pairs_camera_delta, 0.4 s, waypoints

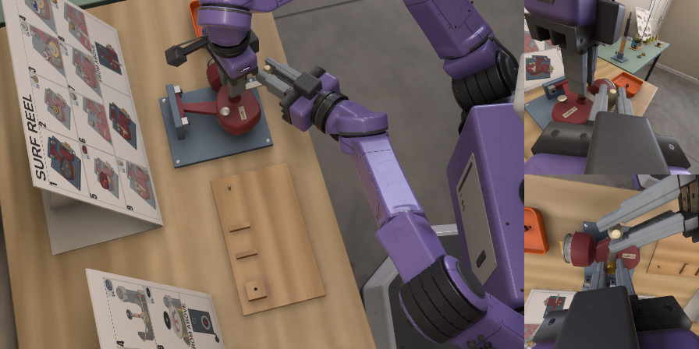R -49 -155 1400, 2 42 90, 52 77 -37, 17. L 9 -174 1402, -73 -52 45, 67 -68 30, 16. Base. Camera 1321, -3 -42 -91

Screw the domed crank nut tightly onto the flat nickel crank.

R: position x=+1 y=+0 z=+0 rotation rx=+1.3 ry=+24.3 rz=+52.2 grip=-17 | L: position x=+0 y=+0 z=+0 rotation rx=+0.0 ry=-0.1 rz=+0.0 grip=-16 | base forward=+0 left=+0 turn_left=+0.0
